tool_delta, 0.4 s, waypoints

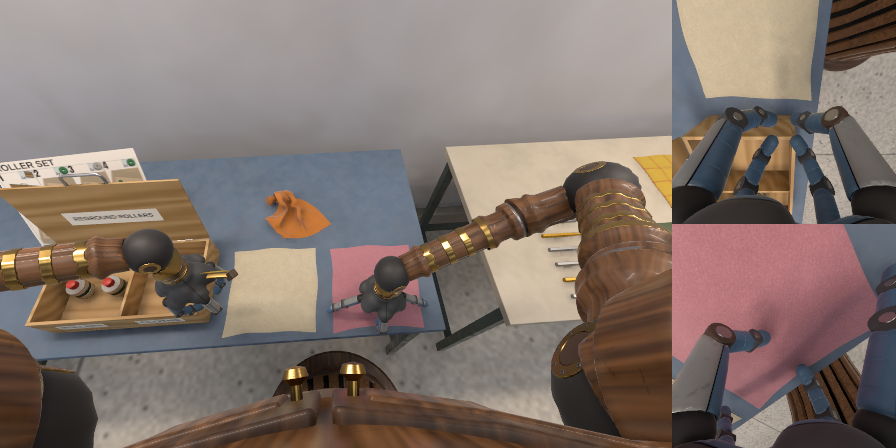R 127 905 245, 0 100 0, 6 0 -100, 60, tips 0 -40 178, 145 0 158, 0 40 178, -145 0 158. L -340 765 234, 1 100 0, 75 -1 -66, 33, tips 0 27 179, 27 0 179, 0 -26 178, -27 0 179. Base. Camera 923, 0 86 52, 100 0 0

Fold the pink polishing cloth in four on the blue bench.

R500500502499500501493t500498501i501500499m500501501r500500500 L500500500500500500501t500500500i500500500m500499499r500500500 B500500500
